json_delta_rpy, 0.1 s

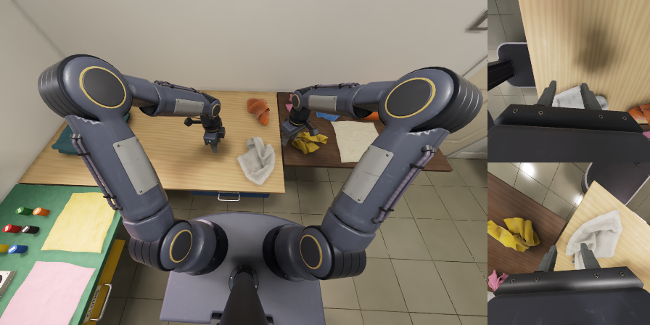R 498 -176 954, 0 0 -100, -60 80 0, 46. L 463 146 940, 0 0 -100, 100 -9 0, 48. Base. Head 3 60. Camera 39 3 1544, 49 3 -87, 5 -100 0

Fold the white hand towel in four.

{"right": {"position": {"x": 6.4, "y": 1.2, "z": -2.6}}, "left": {"position": {"x": -3.7, "y": -10.0, "z": -3.6}, "rotation": {"roll": 0.1, "pitch": 0.1, "yaw": 2.4}}}
